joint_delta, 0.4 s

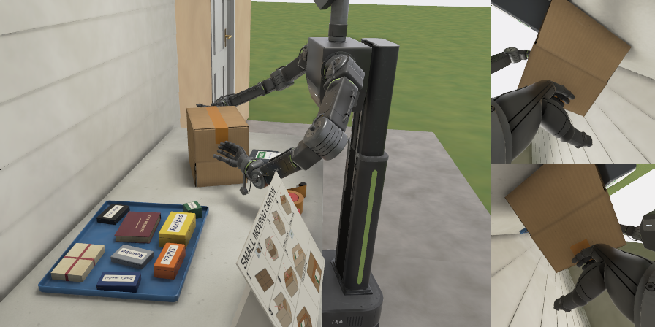R joints 27 56 -47 71 -3 66 -45, 547 -276 203, 83 47 30, -46 88 -10, 70, tips 13 -2 104, 17 80 105, 3 81 105, -11 81 102, -23 82 89. L joints 44 62 -95 103 58 47 -110, 483 171 171, 93 -21 30, 19 98 10, 70, tips 12 2 104, 18 -81 105, 3 -81 105, -11 -81 102, -23 -80 90. Torso joints 755. Base. Camera 485 1596 746, -6 -92 -40, -100 6 1

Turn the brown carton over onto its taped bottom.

R502436484392476555467499t500500500i500500500m500500500r500500500l500501500 L493482486472505517497500t500499500i500500500m500500500r500500500l500499500 B500500500
